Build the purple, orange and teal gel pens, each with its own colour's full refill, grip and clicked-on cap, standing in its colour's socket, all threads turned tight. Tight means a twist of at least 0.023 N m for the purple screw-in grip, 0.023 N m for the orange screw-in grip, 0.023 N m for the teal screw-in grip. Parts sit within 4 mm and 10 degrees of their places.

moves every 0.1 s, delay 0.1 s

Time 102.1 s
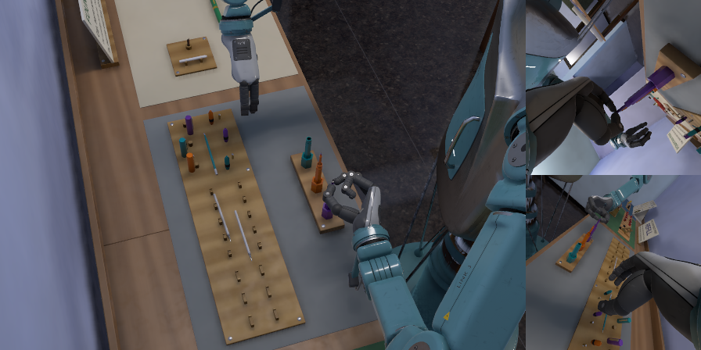C555 R495739464500600500511500401045t515517624i521577625m504577625e557687497 L534744416426501568432503426000t518465607i519444608m507456565e558698308

Lt500501500m500500506
hold
hold
Lm500500501
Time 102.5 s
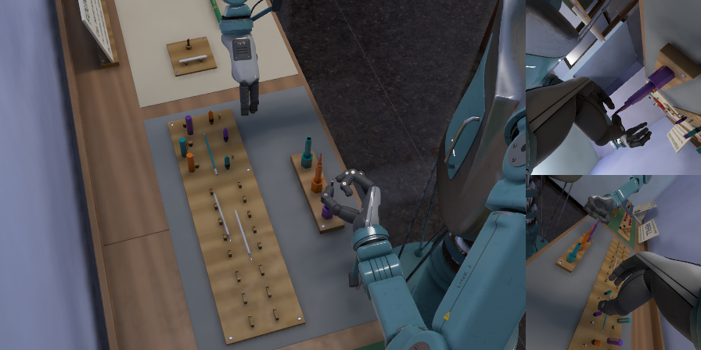C555 R495739464500600500511500401045t515517624i521577625m504577625e557687497 L534744415426501568432503426006t518469607i518438608m507456573e558698308

L501494499
L503482497
L505473495499500499500
L505471495497501497500
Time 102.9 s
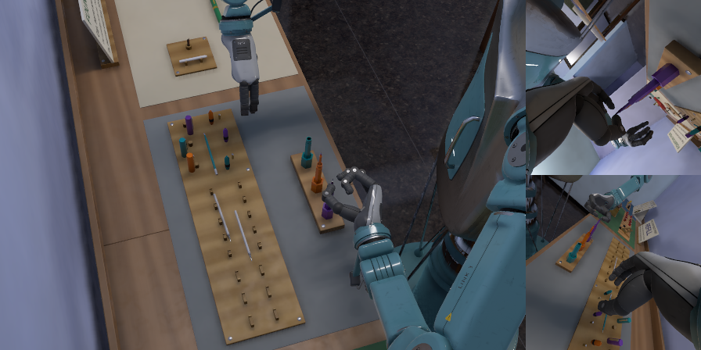C555 R495739464500600500511500401045t515517624i521577625m504577625e557687497 L534741415426502568432503426007t518469607i518438608m507456574e558696307

L503477497492502494500
L501489499486504490500
L500499501483505487500
L499502501481504485500
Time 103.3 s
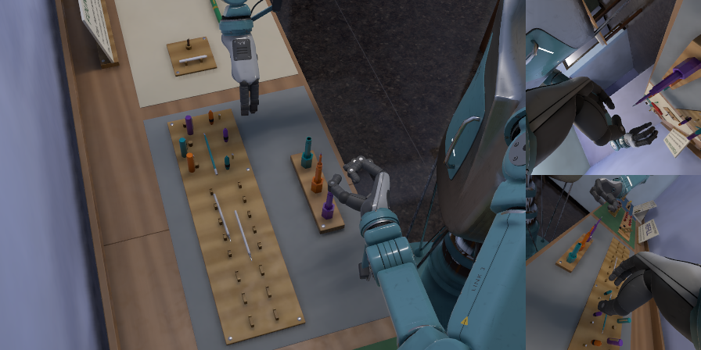C555 R495739464500600500510500401045t515517624i521577625m504577625e557687497 L536733413429516569430500428007t518469607i518438608m507456574e560686302

L498502501481504485500
L498502501482504486500
L497502502482504487500
L498502502482504486500
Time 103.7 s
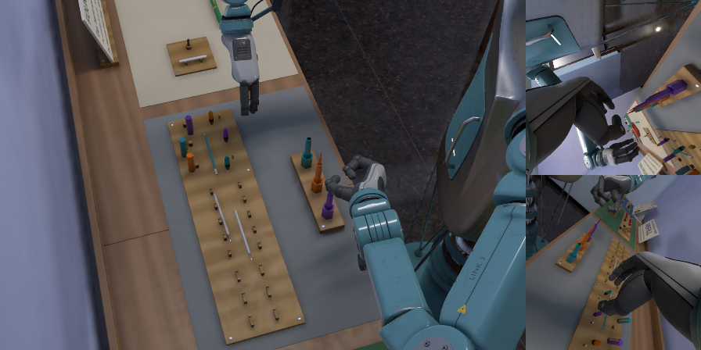C555 R495739464500600500511500401045t515517624i521577625m504577625e557687497 L536735414440548564426496433007t518469607i518438608m507456574e554678303

L498502502481504485500
L497502503481505485500
L497503503481505486500
L497503503481504486500
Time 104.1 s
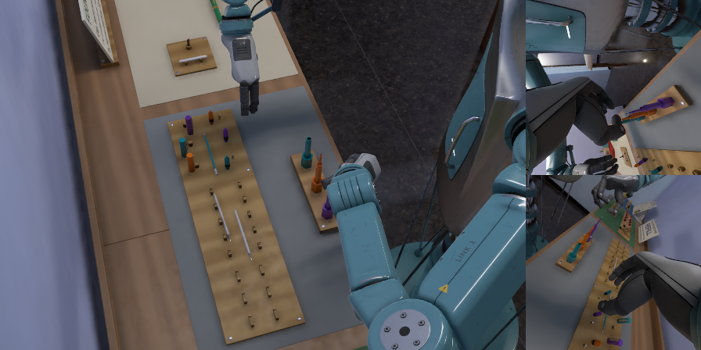C555 R495739464500600500511500401045t515517624i521577625m504577625e557687497 L536737414457575550421495439007t518469607i518438608m507456574e544675310

L497503503480504485500
L497504503480504485500
L497504503481504486500e475494537
L497504503481504486500
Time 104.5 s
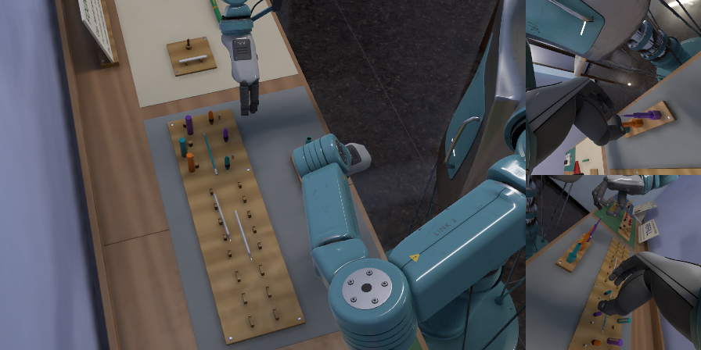C555 R495739464500600500511500401045t515517624i521577625m504577625e557687497 L535739414478594527416496446007t518469607i518438608m507456574e533674323

L498504503483504487500
L499504503486503489500
L499505502490502493500
L499510501495501497500
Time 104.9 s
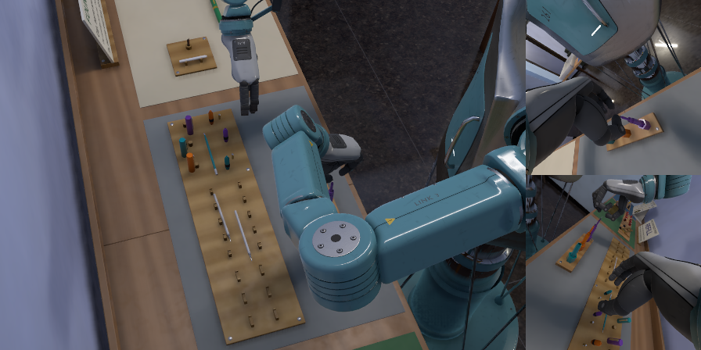C555 R495739464500600500511500401045t515517624i521577625m504577625e557688497 L535741415497600504413500451007t518469607i518438608m507456574e525673337

L500514500
L500514500
L500511500
hold
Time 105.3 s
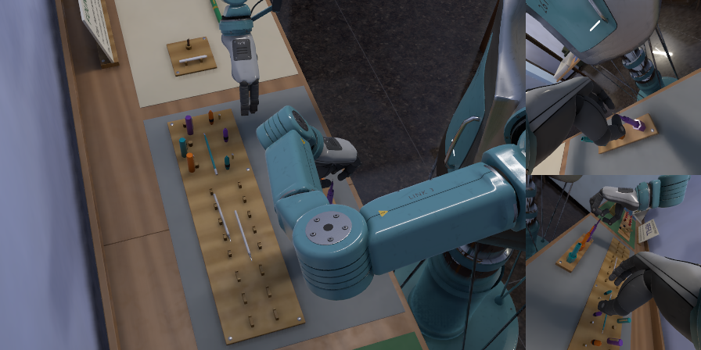C555 R495739464500600500511500401045t515517624i521577625m504577625e557688497 L535746415500600500412500452007t518469607i518438608m507456574e524675341

hold
L500500500
hold
Lt500495500i500505500
L499500499
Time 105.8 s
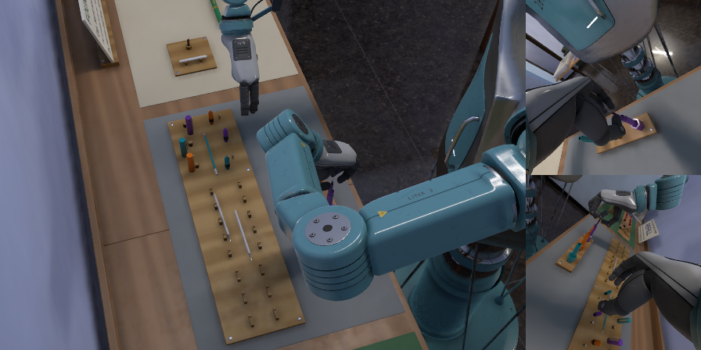C555 R495739464500600500511500401045t515517624i521577625m504577625e557688497 L535747415500600500412500452006t518469607i518438608m507456574e524676341

Li501506500
L499500500i501506500
Lt500499500i501506500
Li501505499
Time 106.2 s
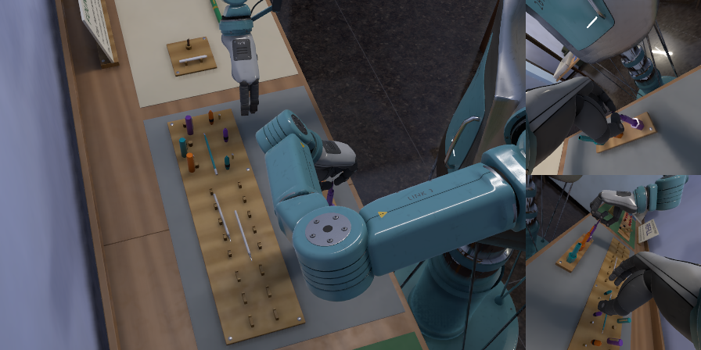C555 R495739464500600500511500401045t515517624i521577625m504577625e557688497 L535747415500600500412500452000t518464607i519445609m507456574e524676341

L500501500
L500503500t501496496i501505496
L500506500t502489492i502511492m500500497
L500507500t502483489i503516489
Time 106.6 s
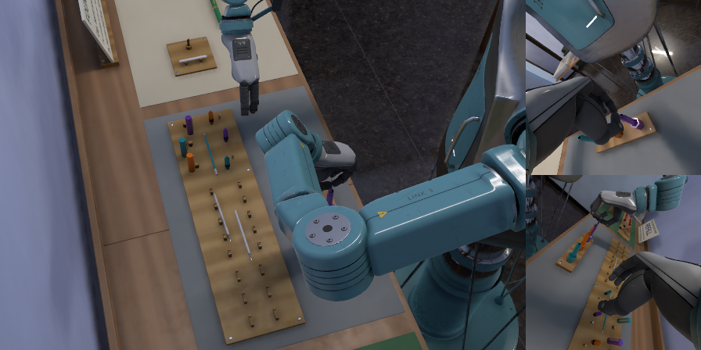C555 R495739464500600500511500401045t515517624i521577625m504577625e557687497 L535748415500600500412500452000t518464606i520448608m507456574e524676341

Lt502486492i503513491m500500497
L500501499t502484491i503515490m500500497
L500497499t502482489i504517488m500500497
L500493499t502481488m500500497
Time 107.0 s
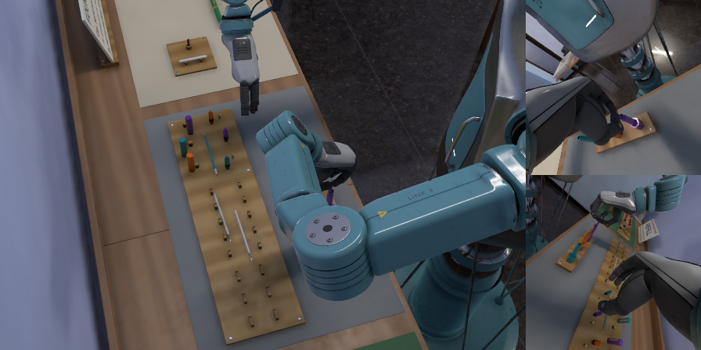C555 R495739464500600500510500401045t515517624i521577625m504577625e557688497 L535748415500600500412500452000t518464605i519448607m507456570e524676341

L500491500t502482490i504516489m500500497
Lt502486493i503513492m500500497
Lt501491495i502509494m500500497
Lm500500497
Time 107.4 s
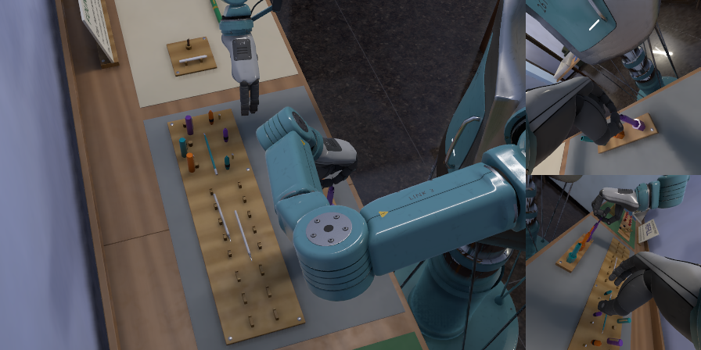C555 R495739464500600500511500401045t515517624i521577625m504577625e557688497 L535745415500600500412500452000t518463606i519448608m507456566e524675340

hold
hold
Lm500499499
L500501500
L500504500
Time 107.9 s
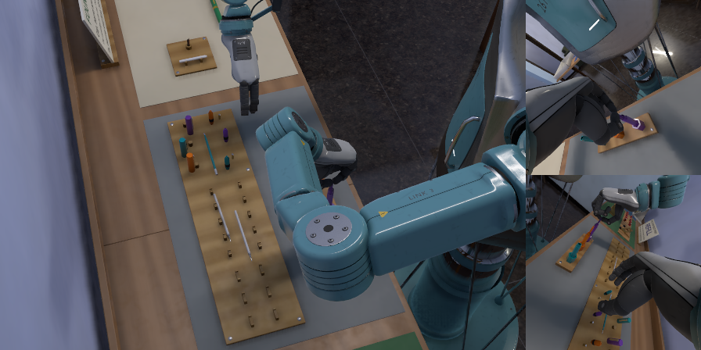C555 R495739464500600500511500401045t515517624i521577625m504577625e557688497 L535745415500600500412500452000t518463606i519448608m507456563e524675340

L500506500
hold
hold
hold
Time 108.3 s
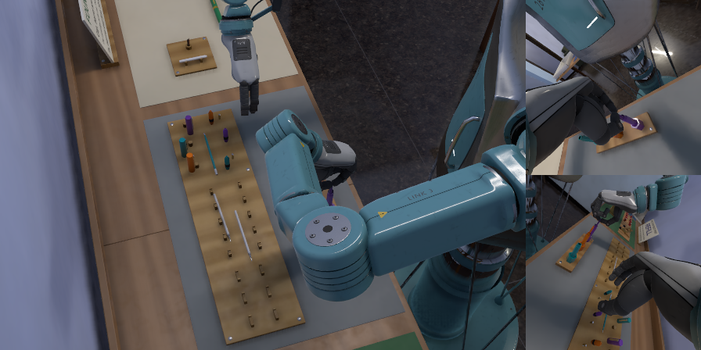C555 R495739464500600500510500401045t515517624i521577625m504577625e557688497 L535747415500600500412500452000t518463606i519448608m507455563e524676341

L500501500t500495497i501506496
Lt500499500i500501500
Lt500501500i500499500
Lt500502500i500498500
Lt500503500i500497500
Lt500503501i499497500
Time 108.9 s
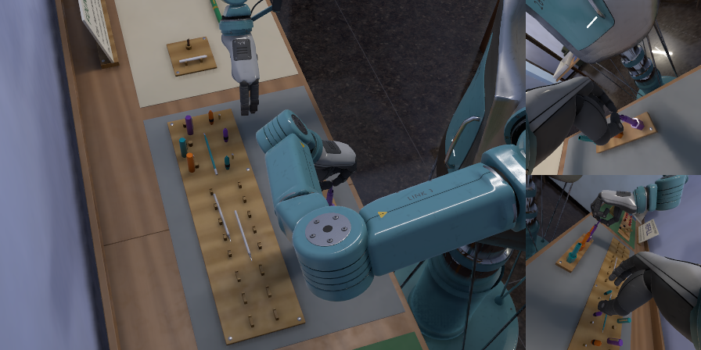C555 R495739464500600500511500401045t515517624i521577625m504577625e557688497 L535747415500600500412500452000t518464606i519447609m507455563e524676341

Lt500507502i499490500m500501503
Lt500504500i499492499m500501507
Lt500502499m500502508
Lt500499499m499501507
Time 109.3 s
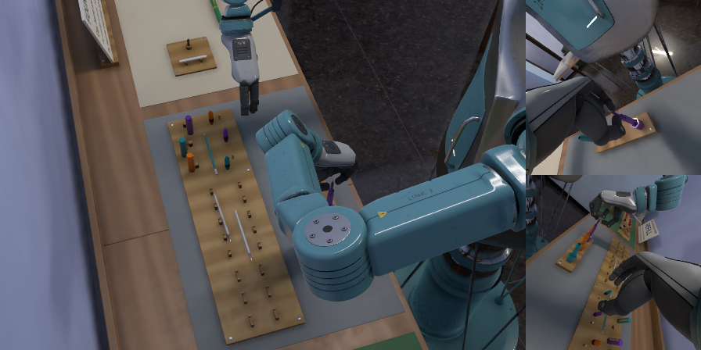C555 R495739464500600500511500401045t515517624i521577625m504577625e557688497 L535747415500600500412500452007t518470607i518439608m507456566e524676341

Lm499500505
hold
L500496500
L500488500
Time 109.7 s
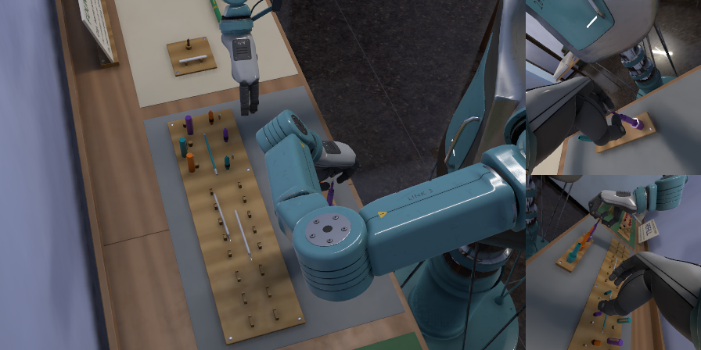C555 R495739464500600500511500401045t515517624i521577625m504577625e557688497 L535747415500600500412500452007t518469606i518437608m506457573e524676341

L499483503501502500500
L497486510501505500500m500500501
L494491520500509500500
L492496529499513500500
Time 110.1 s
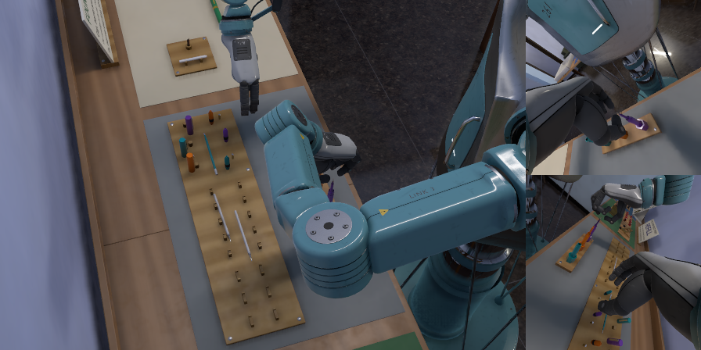C555 R495739464500600500511500401045t515517624i521577625m504577625e557687497 L534742416500600501411500455007t518469606i518437608m506457574e523674342

L492499532500515500500
L494501527500513500500
L496503518500509500500
L498509508
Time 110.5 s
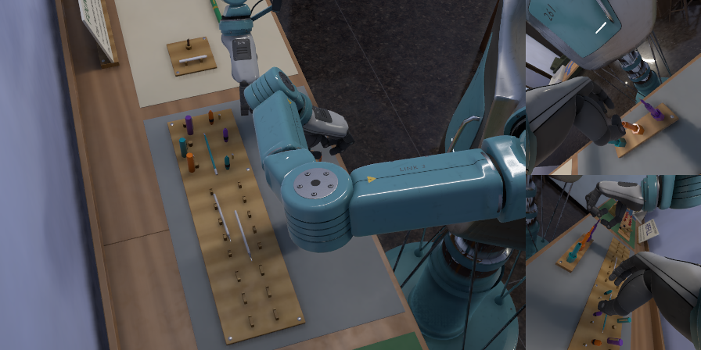C555 R495739464500600500510500401045t515517624i521577625m504577625e557688497 L531741428500600500404500473007t518469606i518437608m506457574e520675359

L499513502
L500514500
L500511500
L500506500
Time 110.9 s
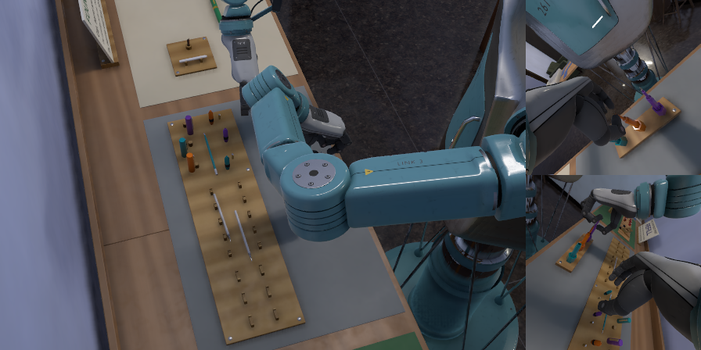C555 R495739464500600500511500401045t515517624i521577625m504577625e557688497 L531746430501600500403501476007t518469606i518437608m506457574e520678363

hold
hold
Lt500499500i500502500
L499500500500500501500t500495500i500505500
hold
